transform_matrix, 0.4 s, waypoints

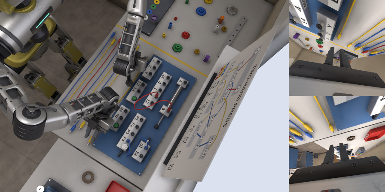R 439 -234 86, -3 -67 -74, 100 -7 3, 19. L 433 178 87, 5 69 -72, -98 -9 -15, 19. Base. Camera 649 -335 1163, -10 32 -94, 86 50 8
right matrix: 0.066 0.997 -0.025 0.439 0.741 -0.066 -0.668 -0.234 -0.668 0.025 -0.744 0.086; gripper: 0.019
left matrix: 0.167 -0.984 0.052 0.433 -0.718 -0.086 0.691 0.178 -0.675 -0.153 -0.721 0.087; gripper: 0.019
base: 0.000 0.000 0.000

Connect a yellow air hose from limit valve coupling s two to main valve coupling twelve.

right matrix: 0.039 0.999 -0.012 0.429 0.646 -0.034 -0.763 -0.231 -0.763 0.022 -0.646 0.044
left matrix: 0.086 -0.995 0.056 0.432 -0.636 -0.011 0.772 0.210 -0.767 -0.102 -0.633 0.045
